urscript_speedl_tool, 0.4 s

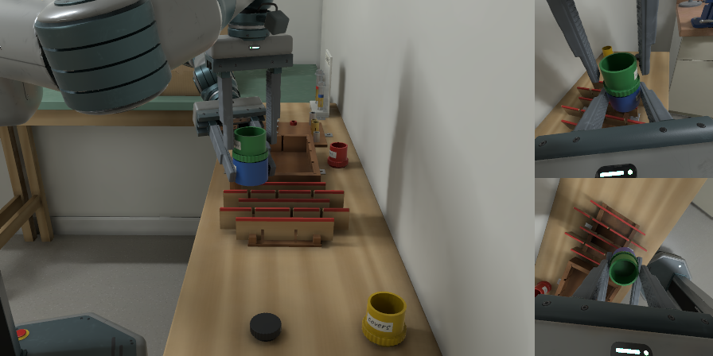R -28 279 773, 0 100 0, -93 0 -36, 64. L -27 335 771, 31 41 -86, -94 0 -34, 58. Base. Camera 427, 0 41 91, 100 0 0

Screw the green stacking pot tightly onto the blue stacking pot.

speedl(in_tool([0.000, -0.001, 0.001, 0.01, 0.00, -1.73]), a=5) # right
rq_move(156) # right
speedl(in_tool([0.000, 0.000, 0.000, 0.00, 0.00, 0.00]), a=5) # left
rq_move(150) # left
set_base([0.000, 0.000, 0.000])
